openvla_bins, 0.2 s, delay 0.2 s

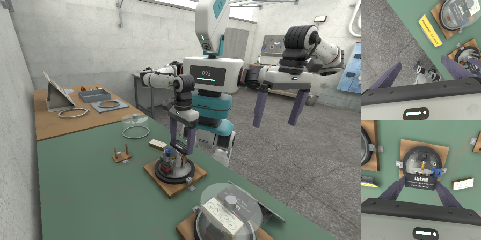R 3 106 696, -4 91 41, -63 -34 70, 95. L 321 8 567, -4 91 41, -98 4 -19, 128. Base. Camera 1363, 3 -91 -41

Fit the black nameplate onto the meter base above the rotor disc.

128 128 128 128 128 128 219 128 128 128 128 128 128 255 128 128 128
